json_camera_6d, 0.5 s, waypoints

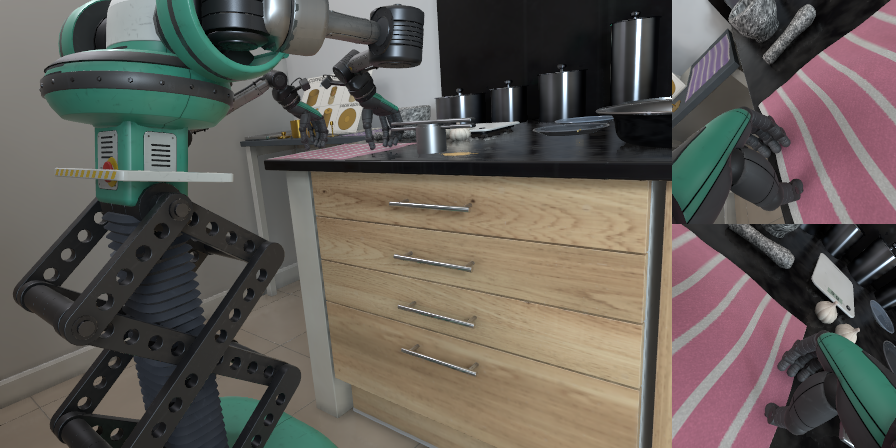R 116 -213 1298, 11 97 23, 70 -24 67, 43, tips 15 18 124, 21 76 125, 4 76 125, -12 77 122, -28 78 109. L -64 -239 1477, 11 97 22, -71 23 -67, 42, tips 15 -18 124, 21 -75 125, 4 -75 125, -12 -76 122, -27 -78 109. Base. Camera 955, -11 -97 -24
{"right": {"position": [0.116, -0.213, 1.298], "rotation": [-0.701, -0.089, 0.708, 0.705, -0.235, 0.669], "gripper": 0.043, "thumb": [0.015, 0.018, 0.124], "index": [0.021, 0.076, 0.125], "middle": [0.004, 0.076, 0.125], "ring": [-0.012, 0.077, 0.122], "little": [-0.028, 0.078, 0.109]}, "left": {"position": [-0.064, -0.239, 1.477], "rotation": [0.698, 0.080, -0.711, -0.707, 0.233, -0.668], "gripper": 0.042, "thumb": [0.015, -0.018, 0.124], "index": [0.021, -0.075, 0.125], "middle": [0.004, -0.075, 0.125], "ring": [-0.012, -0.076, 0.122], "little": [-0.027, -0.078, 0.109]}, "base": [0.000, 0.000, 0.000]}

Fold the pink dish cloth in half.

{"right": {"position": [0.117, -0.205, 1.299], "rotation": [-0.701, -0.089, 0.708, 0.705, -0.235, 0.669], "gripper": 0.043, "thumb": [0.015, 0.018, 0.124], "index": [0.021, 0.076, 0.125], "middle": [0.004, 0.076, 0.125], "ring": [-0.012, 0.077, 0.122], "little": [-0.028, 0.078, 0.109]}, "left": {"position": [-0.063, -0.230, 1.479], "rotation": [0.699, 0.081, -0.711, -0.707, 0.233, -0.668], "gripper": 0.043, "thumb": [0.015, -0.018, 0.124], "index": [0.021, -0.075, 0.125], "middle": [0.004, -0.077, 0.126], "ring": [-0.012, -0.076, 0.122], "little": [-0.027, -0.078, 0.110]}, "base": [0.000, 0.000, 0.000]}
